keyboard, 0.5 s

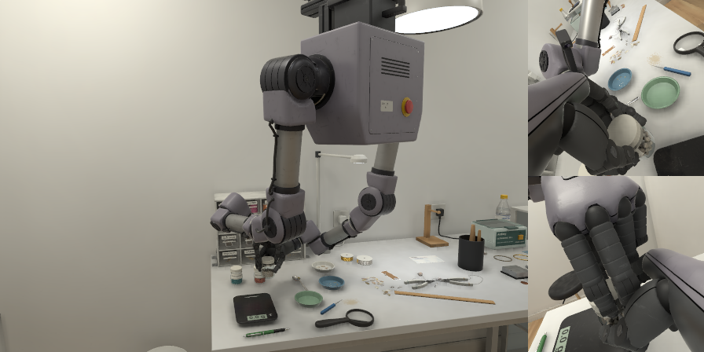R 0 469 1106, -30 56 -78, -95 -7 31, 38, tips 13 19 124, 23 71 125, 5 74 126, -12 42 56, -28 39 51. L -2 435 1111, 1 100 -1, -93 1 -36, 36, tips 17 -22 124, 23 -74 125, 5 -70 125, -12 -43 55, -28 -40 51. Base. Camera 1332, 0 13 99, 100 3 0

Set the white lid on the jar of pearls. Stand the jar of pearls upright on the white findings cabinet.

R> d1 q15 x15 L> w1 e24 x15 thumb 0 1 1
